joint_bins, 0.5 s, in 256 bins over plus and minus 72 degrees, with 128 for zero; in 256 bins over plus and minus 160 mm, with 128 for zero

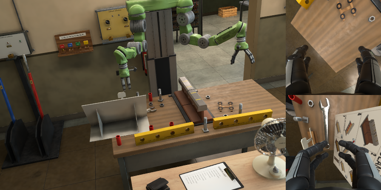R joints 23 7 85 19 56 -142 31, 533 -388 260, 2 0 -100, 100 2 2, 28, tips 18 -22 146, 18 22 147, -18 22 147, -18 -22 146. L joints 42 1 73 49 68 -144 65, 481 499 270, 25 0 -97, -68 -71 -18, 126, tips 18 74 147, 18 -74 147, -18 -74 147, -18 74 147. Torso joints 775. Base. Camera 2199 -454 1099, -87 9 -48, 17 98 -12

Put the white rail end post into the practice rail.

147 73 145 170 134 120 113 55 128 128 128 128 128 128 128 128 128 128 128 128 128 128 128 128 128 128 128 255 128 128 128 128 128 128 128 128 128 128 128 128 128 128 128 128
